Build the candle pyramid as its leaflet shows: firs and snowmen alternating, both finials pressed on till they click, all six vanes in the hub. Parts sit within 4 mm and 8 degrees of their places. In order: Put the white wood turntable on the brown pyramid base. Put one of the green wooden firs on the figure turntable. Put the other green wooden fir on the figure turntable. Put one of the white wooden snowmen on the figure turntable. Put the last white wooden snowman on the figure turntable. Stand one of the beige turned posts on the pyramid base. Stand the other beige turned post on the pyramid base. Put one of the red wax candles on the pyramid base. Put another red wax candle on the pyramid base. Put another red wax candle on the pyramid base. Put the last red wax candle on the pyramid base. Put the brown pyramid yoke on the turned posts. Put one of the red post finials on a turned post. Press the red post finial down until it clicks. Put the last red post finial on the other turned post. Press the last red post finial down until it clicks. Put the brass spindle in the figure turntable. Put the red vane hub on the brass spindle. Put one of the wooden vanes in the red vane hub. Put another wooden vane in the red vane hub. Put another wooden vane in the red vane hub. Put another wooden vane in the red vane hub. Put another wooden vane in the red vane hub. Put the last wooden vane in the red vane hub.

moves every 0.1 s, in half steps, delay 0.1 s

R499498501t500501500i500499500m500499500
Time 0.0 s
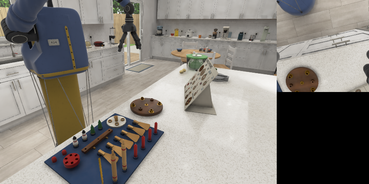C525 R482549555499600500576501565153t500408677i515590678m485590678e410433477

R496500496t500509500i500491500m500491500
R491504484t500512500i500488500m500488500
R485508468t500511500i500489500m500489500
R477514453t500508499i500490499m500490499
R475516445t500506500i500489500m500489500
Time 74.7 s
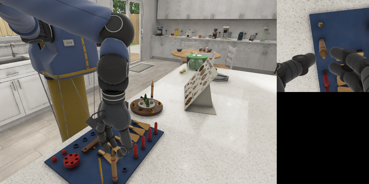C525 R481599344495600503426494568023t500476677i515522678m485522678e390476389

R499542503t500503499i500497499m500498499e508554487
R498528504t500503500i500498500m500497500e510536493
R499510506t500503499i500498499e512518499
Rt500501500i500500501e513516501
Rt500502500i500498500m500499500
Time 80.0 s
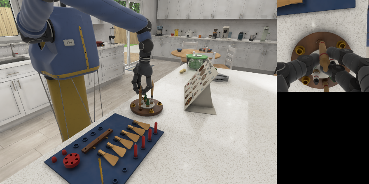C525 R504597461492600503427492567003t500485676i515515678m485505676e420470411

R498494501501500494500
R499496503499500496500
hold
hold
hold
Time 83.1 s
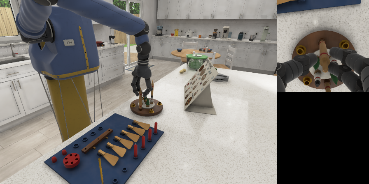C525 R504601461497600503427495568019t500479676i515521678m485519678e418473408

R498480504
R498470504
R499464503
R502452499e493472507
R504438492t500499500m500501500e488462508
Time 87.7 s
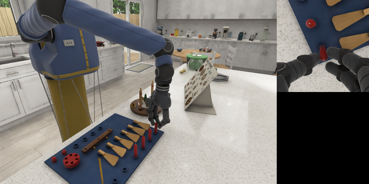C525 R523617408494600503446494584008t500485677i515515679m485514678e425489409

Rm500495500
Rt500500499m500495500
Rt500504499i500497499m500499500
R499496503t500507498i500495498m500499499
R499488503t500509497i500492497m500497498
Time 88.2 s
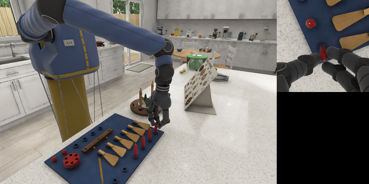C525 R523617408494600503446494584004t500486677i515515679m485509678e425489409

R500476507t500509497i500491497
R503468522500504500500i500490497m500497499
R506466544500510500500t500507497i500492497m500498499
R512476574501516502500m500497499
R518484597501520502500t500506497
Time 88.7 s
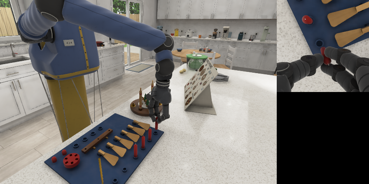C525 R524611414494600504450494587000t500491676i515512678m485507677e425486410

R521490607502522503500
R521488607501522502500e535510529
R520488610501522502500e533508530
R519488608503524501500e532512529
R519488608504524502500e536500538
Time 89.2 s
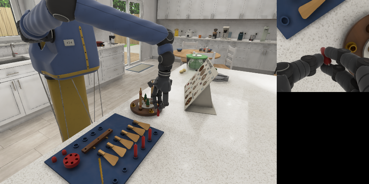C525 R529608441494600505469493595000t500491676i515512678m485506677e432487416

R521488607504522502500e539490546
R521488607501522502500e539496546
R520490606503522501500e532510536
R518492600503520501500
R515496585503518501500
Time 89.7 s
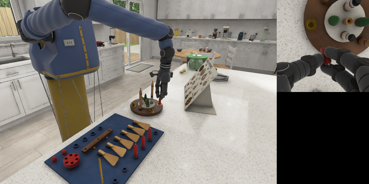C525 R534605468494599509489491599000t500491676i515512678m485506677e441486427

R509506555503512501500
R504514527
R500512507500502500500
hold
hold
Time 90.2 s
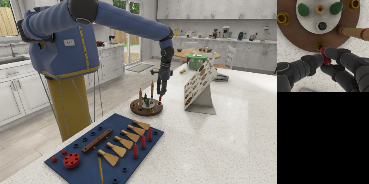C525 R536608478494599510496490599000t500491676i515512678m485506677e444489429

hold
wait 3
R498500501
hold
hold
hold
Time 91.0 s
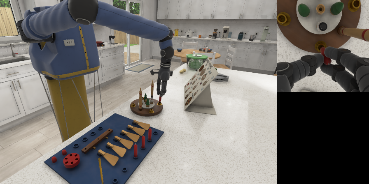C525 R536608477494599510496490599000t500491676i515512678m485506677e444489429

R497500499502500496500
R492500496504500492500
R490502492504500492500
R489500495504500492500
R494500499
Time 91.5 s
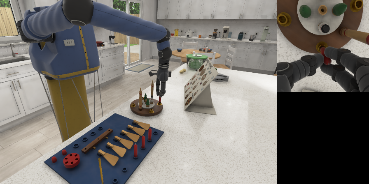C525 R534609476500599513495487599000t500491676i515512678m485506677e439491422

hold
hold
hold
hold
R499500503
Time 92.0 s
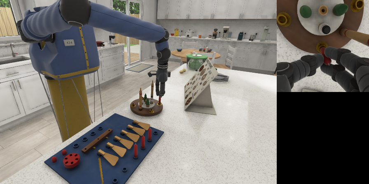C525 R534609476500599513495487599000t500491676i515512678m485506677e438491421

R499504503
R499506503
R499506503
hold
hold
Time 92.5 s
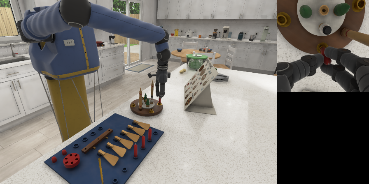C525 R534610476500599513495487599000t500491676i515512678m485506677e438492421

hold
R499504503
R499508503i500494498
R499512503t500501499i500497499m500502500
R499510503t500493500i500504500m500509501
Rt500488501i500508500m500514501
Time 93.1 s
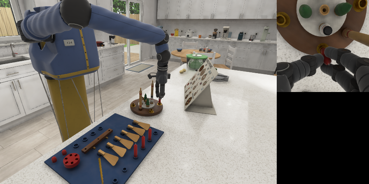C525 R534613476500599513495487599000t500490676i515512678m485507676e439494421

Rt500488501i500509500m500514502
R501498504i500508500m500513502
R501498504i500506500m500509501
Ri500502500m500503500
Ri500499500m500498500
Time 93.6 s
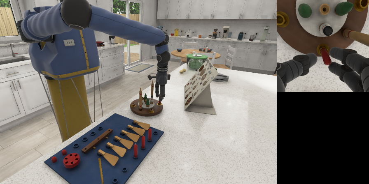C525 R534613476500599513495487599023t500478676i515523678m485524678e439494421

hold
R499492503
R499482503
R499472503
R499464503
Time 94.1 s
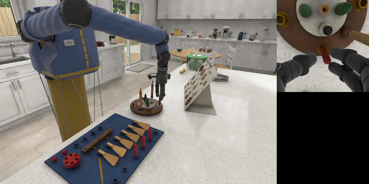C525 R534611476500599513495487599022t500478676i515521678m485521678e438492421

R495462489e496476501
R489468464498500501500
R484478435
R478492413498500501500
R475496401497500502500
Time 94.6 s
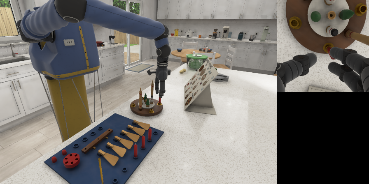C525 R532604466500599512496488599022t500478676i515521678m485521678e432487416

R473498397e467492470
R474498399497500502500
R475498401497500502500
R475500401496500501500
R474498399496500501500
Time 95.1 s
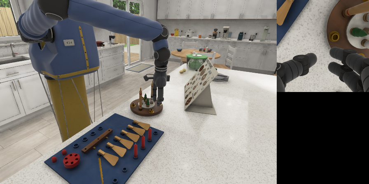C525 R526604439499599511496489599022t500478676i515521678m485521678e423485408

R474498399495500503500e479498483
R475498401495500503500e482494488
R475498401e481496486
R474498399496500501500
R474498403496500501500
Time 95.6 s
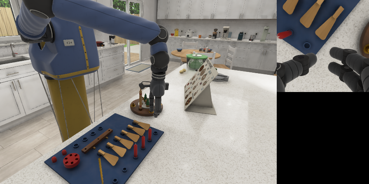C525 R519605411497600508496492600021t500478676i515521678m485521678e415483402

R479500413496500501500
R484506438496500501500
R491514470
R497514492
R500506500
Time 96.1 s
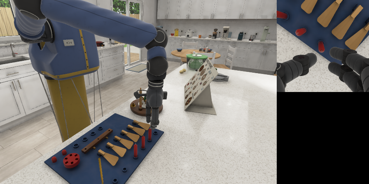C525 R515607395497600506496494600021t500478676i515521678m485521678e413485400

hold
hold
hold
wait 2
R499496506
hold
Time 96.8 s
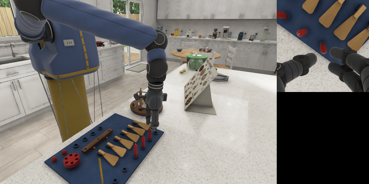C525 R515608394497600505496494600021t500478676i515521678m485521678e413485400

R501496504
hold
hold
R499506503
R499514503
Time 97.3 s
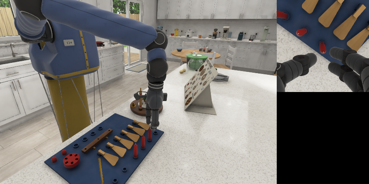C525 R515608395497600505496494600021t500478676i515521678m485521678e413486400

R498526504
R499534506t500503500i500497500m500497500
R501532504t500502499i500499499m500498499
R501520502t500503500i500497500m500497500
R499508503498500501500i500499500
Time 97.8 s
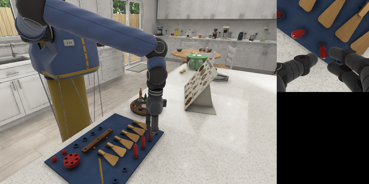C525 R515616395497600506496494600017t500480676i515520677m485519678e414490400

Rt500504499i500497499m500496499
Rt500501500i500500501m500499500
Rt500499500i500499500
Rt500502501i500498501m500497501
R499500503t500503501i500495500m500496500
R501502504m500495500
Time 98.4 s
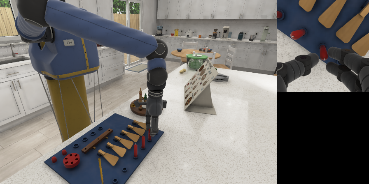C525 R515616395496600505496495600010t500483677i515517678m485515678e415491400

Rt500505500i500495500m500494500
Rt500501500i500499500m500495500
Rm500495500
Rt500503499i500497499m500499499
Rt500507497i500494498m500498498
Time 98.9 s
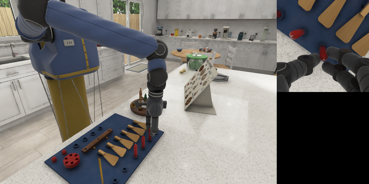C525 R515617395496600505496495600005t500484677i515515679m485509678e415491400

R499496503t500509496i500492497m500497497
R499486503m500497498
R499472503e502484506
R499450506t500506498i500492497m500499500
R500430510
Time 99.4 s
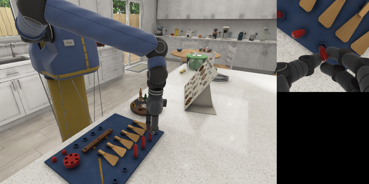C525 R515612395496600505496495600001t500487676i515515678m485506675e414487400

R498408518500504500500
R498398528500506500500
R496396544501510502500
R495402559501514502500e495436521
R495416577503516501500e495432525
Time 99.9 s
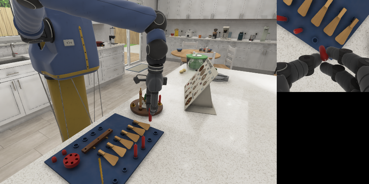C525 R514588403497600505503495600000t500487676i515515678m485505676e410472402

R494426589503518501500e495446521
R492442601504522502500e499458520
R491454603504524502500e503458522
R491468611503524501500e504474517
R492478615503524501500e508496509
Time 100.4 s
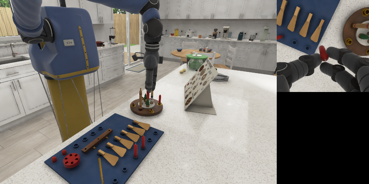C525 R512574428498600507522494597000t500487676i515515678m485505676e408459407

R490486616503526501500e513508505
R492492615503526501500e518512505
R492498615503524501500e521516505
R492502615503524501500e525520507
R491512613504524499500e527524508
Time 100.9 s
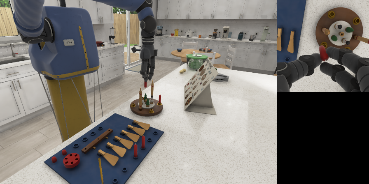C525 R510572457500600508543493590000t500487676i515515678m485505676e412460409

R491520611504524499500
R491528603503524501500
R493538599503522501500
R493554592503518501500
R493564581503516501500i500491496e540552512
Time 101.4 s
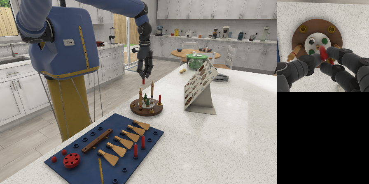C525 R508581483501600509561492579000t500487676i515515678m485505676e421469413

R496576564502514499500e535554508
R497582548502512499500e532560504
R498584533e527564501
R496580519502504499500e522560500
R497560509
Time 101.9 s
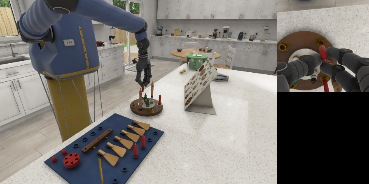C525 R507603494502599510567491573000t500487676i515515678m485505676e430483415

R499536506
R499516503
R499504503
hold
hold
R501502502497500502500
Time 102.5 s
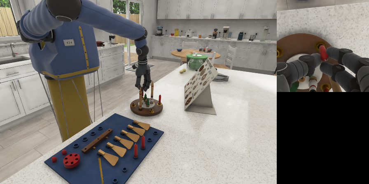C525 R507608495503599511568490573000t500487676i515515678m485505676e430486414

R501504502
R499506503497500502500
R499508503497500502500
R499508503
R499506503
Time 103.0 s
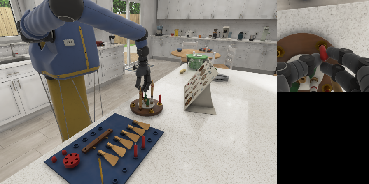C525 R507610494501600508568493573000t500487676i515515678m485505676e433487417

hold
hold
hold
R501502504499500498500
R501508504t500504498i500493497
